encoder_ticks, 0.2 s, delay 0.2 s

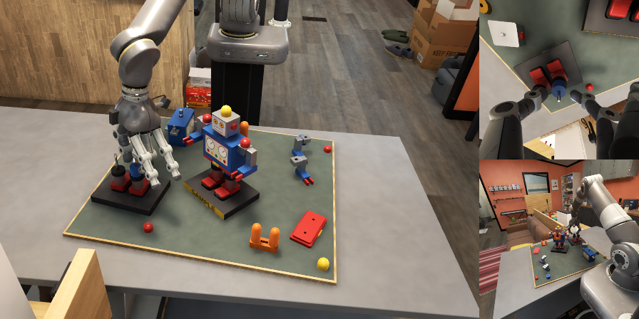R joints 11 48 -10 74 -11 60 -86, 725 -224 139, 11 -9 -99, 66 76 0, 40, tips 0 -33 176, 30 125 157, 0 31 178, -30 124 157. Torso joints 787. Base. Camera 1499 43 752, -80 -1 -60, -4 100 5
2178,2591,1937,2894,1928,2728,1071,40,0,-33,176,30,125,157,0,31,178,-30,124,157,787,0,0,2048

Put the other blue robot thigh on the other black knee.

2173,2524,1929,2852,1877,2861,1032,41,0,-33,175,30,126,156,0,31,178,-30,124,157,787,0,0,2048
